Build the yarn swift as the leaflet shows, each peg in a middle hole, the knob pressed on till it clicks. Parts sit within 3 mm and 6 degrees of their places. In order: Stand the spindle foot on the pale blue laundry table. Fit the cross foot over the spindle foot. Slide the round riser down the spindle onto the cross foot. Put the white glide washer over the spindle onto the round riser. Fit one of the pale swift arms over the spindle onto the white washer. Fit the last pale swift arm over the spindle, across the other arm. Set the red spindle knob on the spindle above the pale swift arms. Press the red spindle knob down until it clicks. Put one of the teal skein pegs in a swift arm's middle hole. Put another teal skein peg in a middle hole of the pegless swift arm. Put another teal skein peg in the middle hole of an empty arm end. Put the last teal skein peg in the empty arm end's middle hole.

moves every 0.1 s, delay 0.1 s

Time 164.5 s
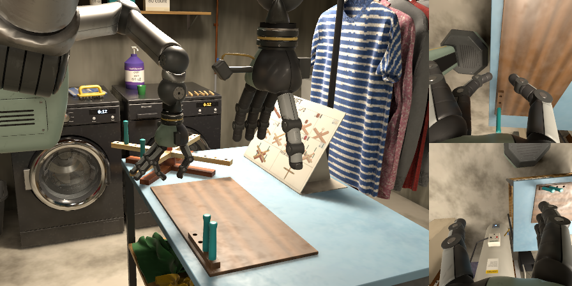C517 R526551418501600501463500593126t500425645i523574647m500574647r477574647e478459361 L476612540498600501592502538029t500524645i523397629m500478646r477397629e436509594

L523498452
L524498452500501499500
L523498452e539500461
L523498452
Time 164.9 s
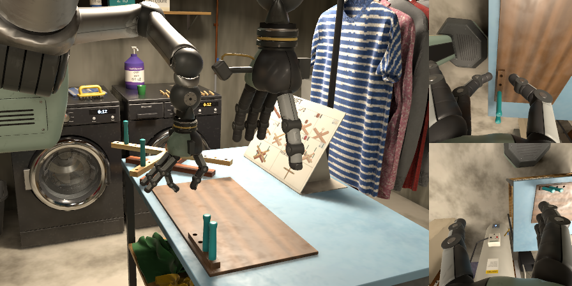C517 R526551418500600501463500593126t500425645i523574647m500574647r477574647e478459361 L486612518499600501593501538029t500524645i523397629m500478646r477397629e455510579

L524497452e533495456
L523498454e529490454
L522498456e524495457
L517498464e517500466
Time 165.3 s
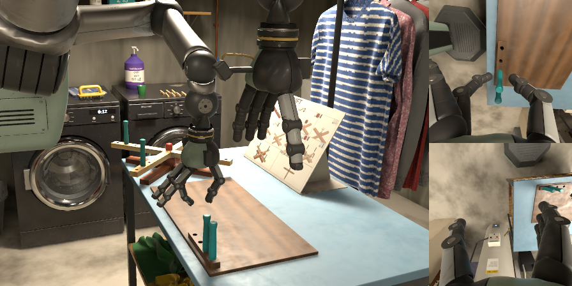C517 R526551418500600501463499593126t500425645i523574647m500574647r477574647e478459361 L497611497499600501593501538029t500524645i523397629m500478646r477397629e469508559

L511498477
L504498489
hold
hold
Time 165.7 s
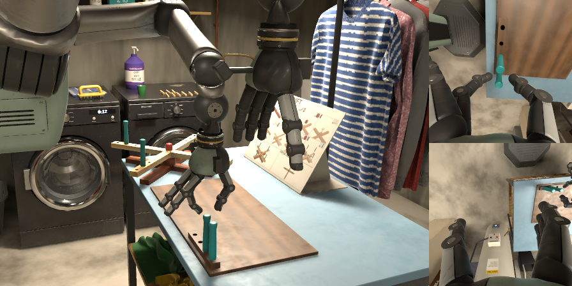C517 R526551418500600501463499593126t500425645i523574647m500574647r477574647e478459361 L501611488499600501593501538029t500524645i523397629m500478646r477397629e474508548

L499500501
L499501501
L498508502
L496517503
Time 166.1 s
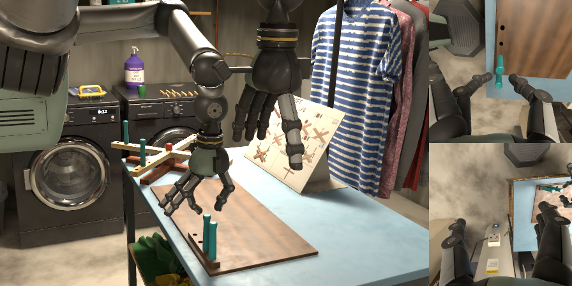C517 R526551418500600501463499593126t500425645i523574647m500574647r477574647e478459361 L501611488499600501593500538029t500524645i523397629m500478646r477397629e474508548

L497525502499500500500
L499528501
L498529501
L498527501
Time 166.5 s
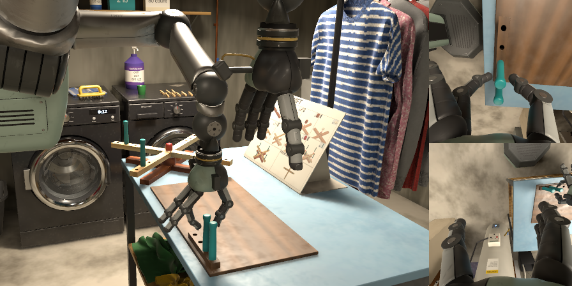C517 R526551418500600501463499593126t500425645i523574647m500574647r477574647e478459361 L500623488499600500593501538029t500524645i523397629m500478646r477397629e474515548

L498521500
L499513500
hold
L499500501
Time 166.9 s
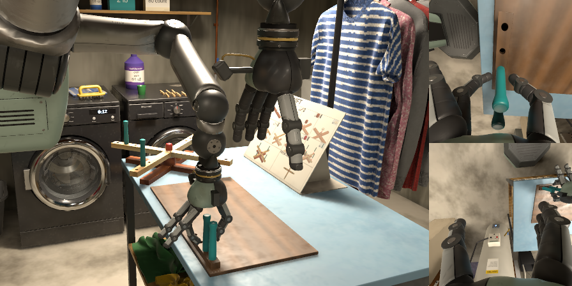C517 R526551418500600501463499593126t500425645i523574647m500574647r477574647e478459361 L500631488499600500593501538029t500524645i523397629m500478646r477397629e475521547

hold
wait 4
L499499502
hold
hold
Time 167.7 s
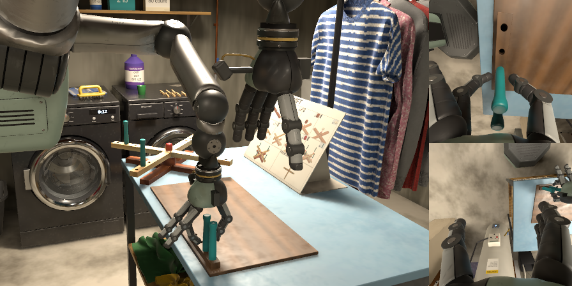C517 R526551418500600501463499593126t500425645i523574647m500574647r477574647e478459361 L500631489499600500593501538029t500524645i523397629m500478646r477397629e475521547

hold
Lt500497500m500503500
Lt500496500m500504500
Lt500496500m500504500
Lt500496500m500504500
Lt500496500m500504500
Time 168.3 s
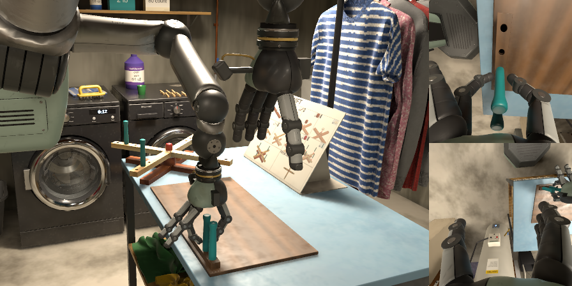C517 R526551418500600501463499593126t500425645i523574647m500574647r477574647e478459361 L500631489499600500593501538022t500521645i523397629m500481646r477397629e475521547

Lt500496500m500504500
Lt500496500m500504500
Lt500496500m500504500
Lt500496499m500507498r500501501
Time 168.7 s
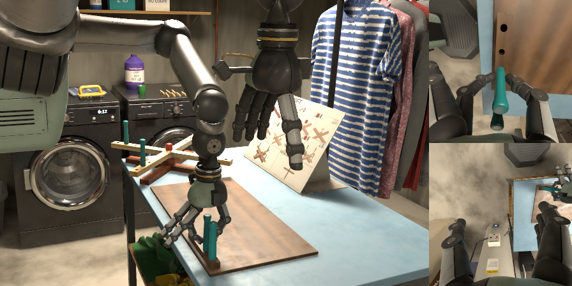C517 R526551418500600501463499593126t500425645i523574647m500574647r477574647e478459361 L500631489499600500593501538016t500517645i523397629m500484647r477397629e475521547

Lt500487494i500503503m500522490r500505504
Lt500478489i500506505m500534480r500506505
Lt500476487i500508506m500536478r500506505
L498495500t500476488i500507505m500536478r500506505
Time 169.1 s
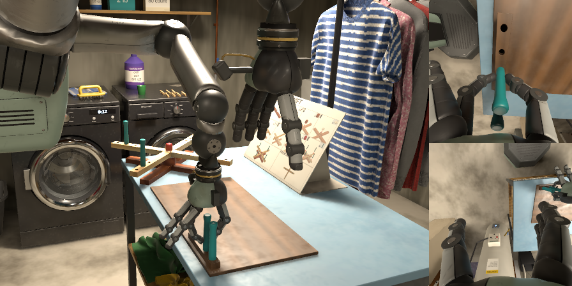C517 R526551418500600501463499593126t500425645i523574647m500574647r477574647e478459361 L500631489499600500593501538012t500516644i523401632m500486646r477402633e475521547

L498488500t500479489i500506505m500533481r500506505
L499483509t500485494i500507504m500525488r500507505
L499482524t500490497i500507504m500517493r500507505
L499485538i500505503r500506504e487484528
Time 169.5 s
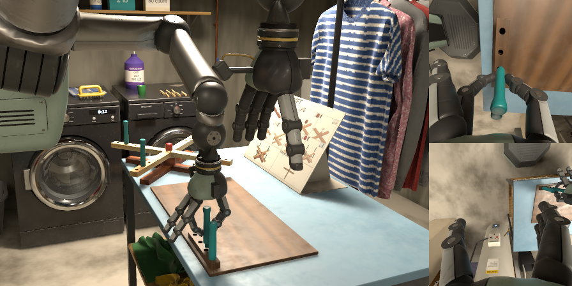C517 R526551418500600501463499593126t500425645i523574647m500574647r477574647e478459361 L500626491499600500593501538012t500515644i523408638m500486646r477409638e474518549

L499490547500500501500r500505503e484486531
L500493552t500489496e481489533
L500494553
L499495553500500501500r500502501
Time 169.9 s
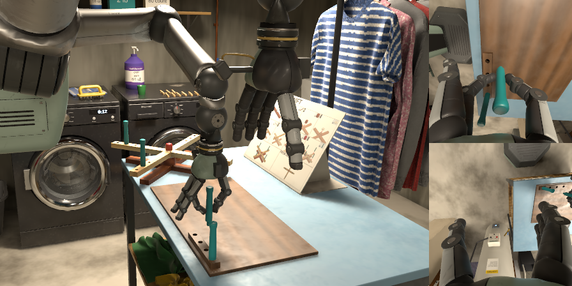C517 R526551418500600501463499593126t500425645i523574647m500574647r477574647e478459361 L501622512499600500593501538013t500516645i523416643m500486646r477414642e467512563

L499495552
L500495552r500503501
L499496553
L500495553500500501500r500503501e481492518
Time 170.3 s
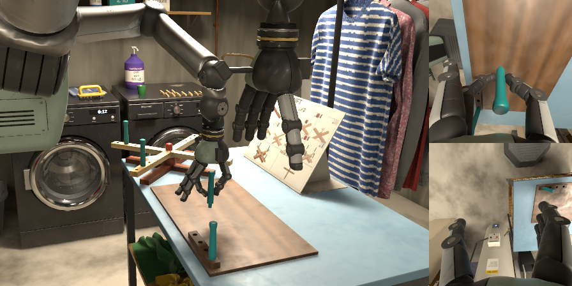C517 R526551418500600501463499593126t500425645i523574647m500574647r477574647e478459361 L502620535498600499593502538013t500516645i523417643m500486646r477417643e458510576

L500495553r500504502
L500495552
L499495552
L499495552
